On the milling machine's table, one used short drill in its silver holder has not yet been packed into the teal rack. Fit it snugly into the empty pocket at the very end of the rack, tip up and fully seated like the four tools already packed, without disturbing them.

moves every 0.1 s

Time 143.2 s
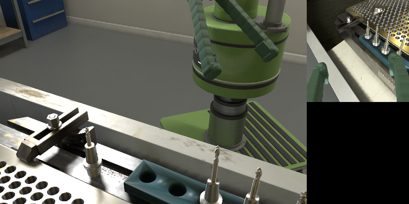C533 R546571388538563433414499449140e550444492

R500500500500500500486
R491502498502503500500
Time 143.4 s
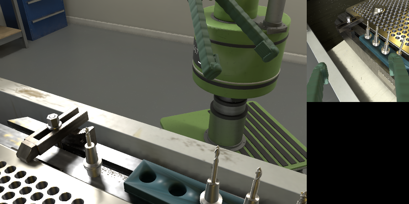C533 R545571388538563433413499450140e550444492

R477504496504507500472
R465506494506510500500
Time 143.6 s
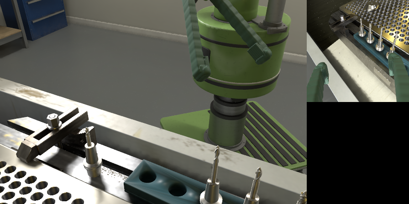C533 R539572387534566433410501456136e550444492

R457508493507513501460
R455510492507515501500
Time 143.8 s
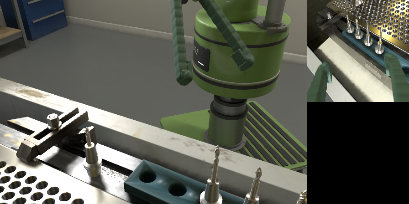C533 R529574385527570433406503465119e548445491

R454509492507515501460
R453509492508515501500
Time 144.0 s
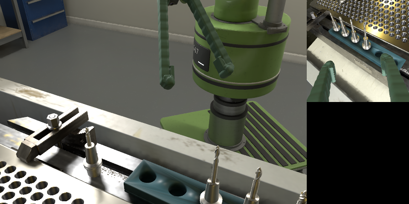C533 R518576384520573435403505476101e546446489

R454510492507516502464
R455510493506516502500
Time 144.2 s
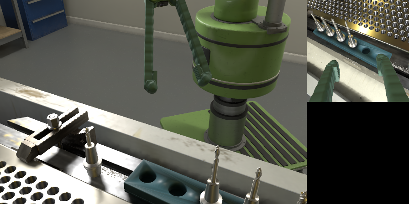C533 R508579382512577437401505488083e544447487

R454510493506516502500
R453511493506516502500
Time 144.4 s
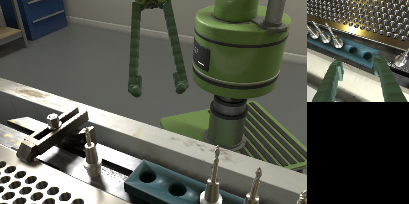C533 R497581381504580440400505500070e541449485

R453512493505516502500
R454512494505516503500
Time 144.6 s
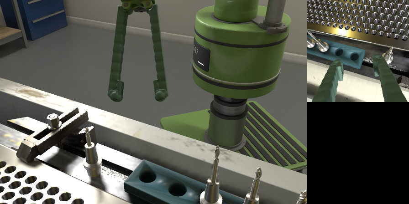C533 R487584379497582443401504512070e538451482

R454512494504516503500
R459511494503514503500
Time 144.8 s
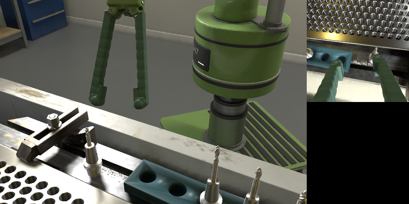C533 R477587378489584447403502523070e535454478

R467509496502512502500
R479505497500508502500
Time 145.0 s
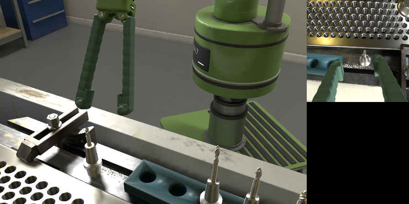C533 R470588377484584449405501531070e533456476

hold
R499500500500501501500
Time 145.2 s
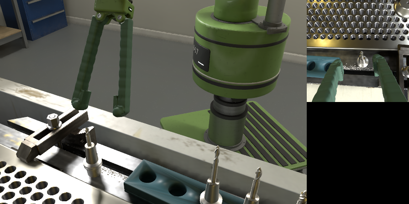C533 R469589377483584449405501532070e532457475

hold
hold
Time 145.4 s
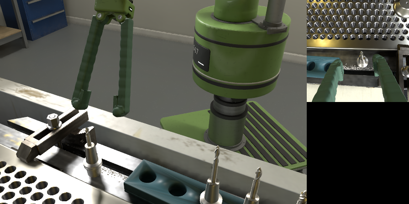C533 R469589377483584449405500532070e532457475

R500502500
R495513497
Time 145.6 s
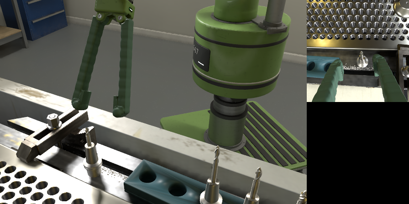C533 R469589377483584449405500532070e532457475

R489525494500500500484
R487533487
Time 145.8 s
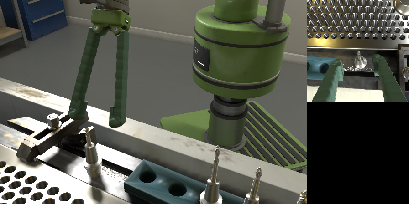C533 R466596375483584449405500532070e529460472

R489534483500500500475
R493529483
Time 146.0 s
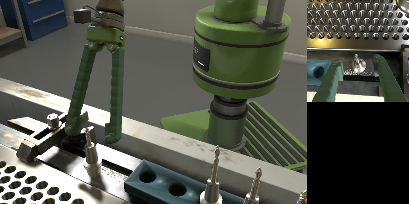C533 R464604371483585449405500532069e525466467

R495523486
R497515491
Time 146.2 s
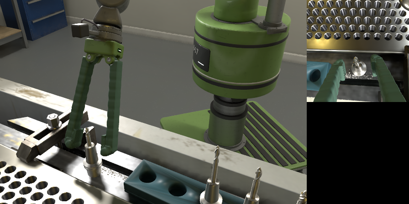C533 R463609369483585450405501532056e522471463

R498508494
R499503497
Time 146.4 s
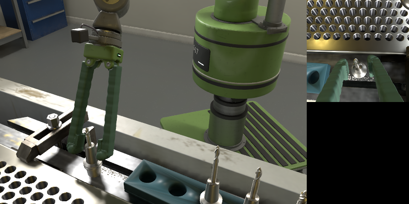C533 R463610368483585449405500532045e522472462

R500501499
hold
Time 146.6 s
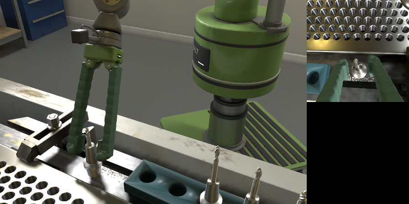C533 R463610367483584449405500532045e521473462

hold
R500500500500500500474
hold
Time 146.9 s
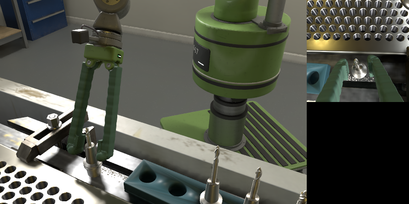C533 R463610367483584449405500532045e522473462

hold
hold
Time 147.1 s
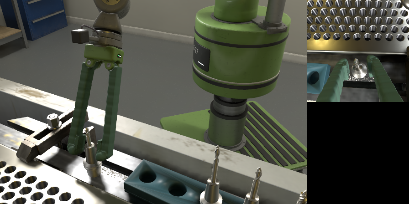C533 R463610367483584449405500532039e522473462

hold
hold
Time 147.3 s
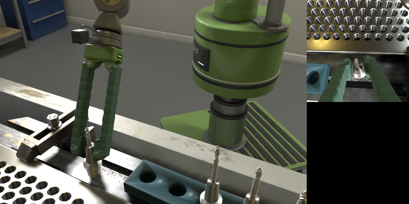C533 R463610367483584449405500532023e522473462

hold
hold
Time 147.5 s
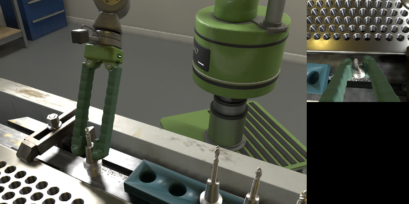C533 R463610367483584449405500532023e522473462

R500498500
R501492500500499500500
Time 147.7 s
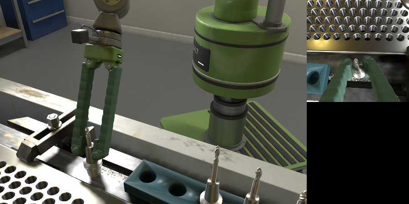C533 R463610367483584449405500532022e522472462

R503484499500498501500
R510477497500497501500
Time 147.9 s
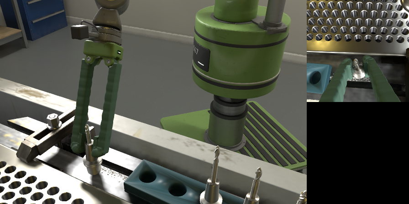C533 R463607367483584449405500531022e523471463

R519475495500496500500
R529480491500495499500
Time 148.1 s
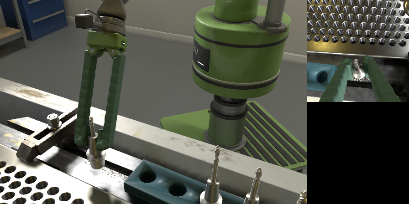C533 R467601366485584448404500528022e526467465

R536487488500494500500
R539494488500494500500
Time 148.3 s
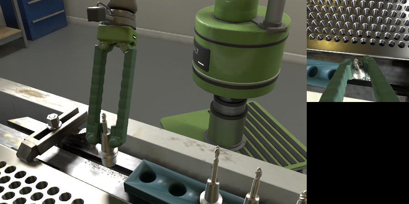C533 R475599363487584448403499524022e530465464

R538497489500495499500
R533499490500496499500
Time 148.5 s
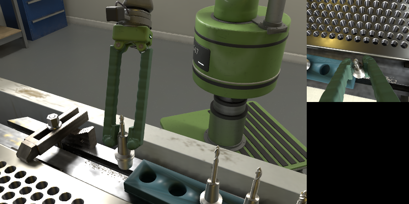C533 R482598361488584448402499521022e533464464

R526501492500496500500
R519502494499497500500
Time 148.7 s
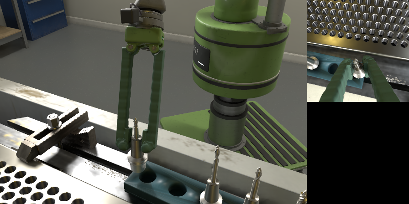C533 R490599359490584447402499517022e536463463

R513501496499498499500
R506500499
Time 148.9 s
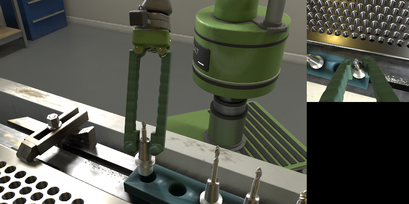C533 R493599358491584446401500516022e537463462

hold
hold
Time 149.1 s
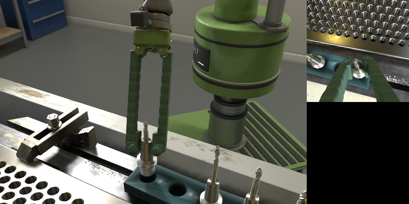C533 R493599358492584446401500516022e537463462

hold
R500505500
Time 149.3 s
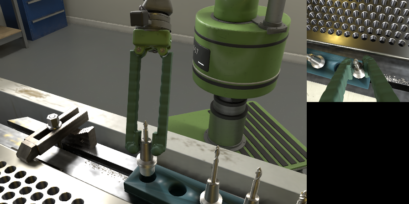C533 R493599358492584446401500516022e537463462

R501511500
R500513500
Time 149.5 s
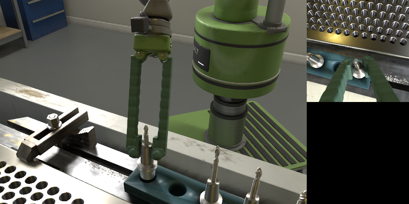C533 R493603357492584446401500516022e536465461

R500512501
R500511501
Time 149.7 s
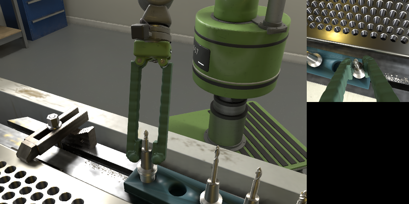C533 R493605358492584446401500516022e535466460

R500510500
R500509500
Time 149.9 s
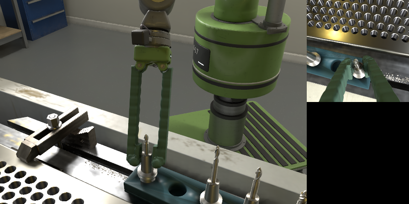C533 R493608357492584446401500516022e534467458

R500507501
R500503501
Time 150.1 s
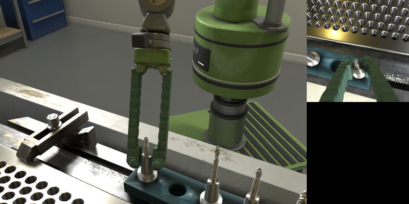C533 R493609357492584446401500516022e534468458

R501502501501500500500
hold
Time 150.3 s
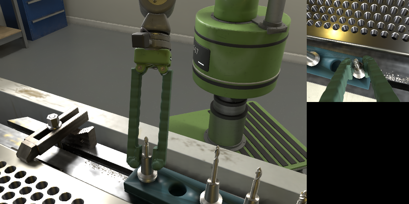C533 R493609357492584447401500516022e534468458

hold
R500503501500500500516
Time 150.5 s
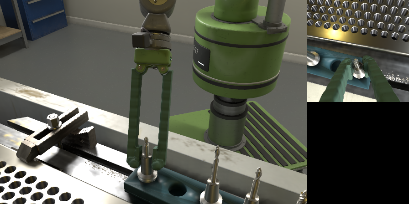C533 R493609357492584447401500516022e534468458

hold
hold
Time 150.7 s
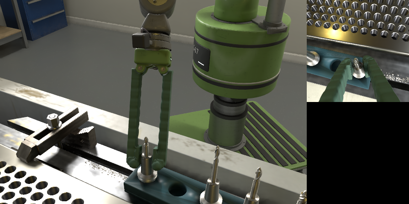C533 R493609358492584447401500516026e534468458

hold
R501500500
